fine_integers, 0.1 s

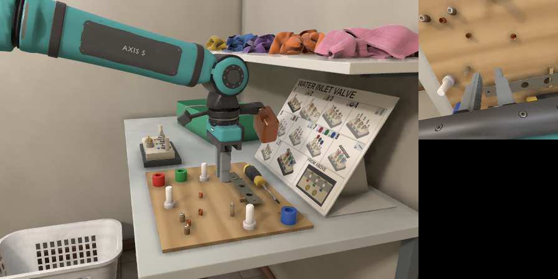R 733 -125 91, 0 1 -100, 32 95 1, 21. Camera 323 -680 376, 54 80 -28, 83 -56 -1
73326,-12469,9145,5122,30991,88,2052

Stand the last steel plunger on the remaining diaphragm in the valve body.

72683,-16599,7956,5115,30982,-33,2052
